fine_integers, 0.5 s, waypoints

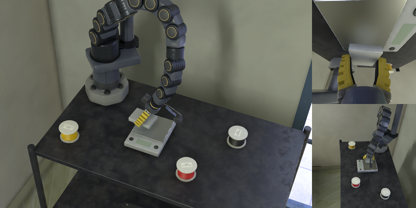R 247 58 71, -36 -29 -89, 62 -79 0, 54. Camera 1449 -421 1368, -66 29 -69, 38 93 2
24651,5777,7132,27472,9481,-6750,5382

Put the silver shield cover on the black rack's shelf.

18207,-3008,5028,29083,5577,-7220,4423
